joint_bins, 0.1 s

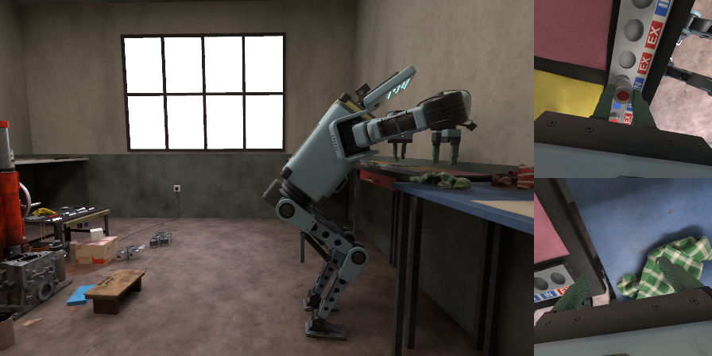R joints 145 61 -89 126 -74 98 -114, 423 -264 869, 0 0 -100, 0 -100 0, 110. L joints 136 33 -78 124 106 -100 6, 397 105 875, 0 0 -100, -100 -5 0, 29. Torso joints 235. Base. Camera -177 -1365 921, -9 99 -11, 100 9 0

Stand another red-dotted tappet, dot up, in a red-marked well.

128 128 128 128 128 128 128 255 130 121 124 123 127 131 130 59 128 128 128 128
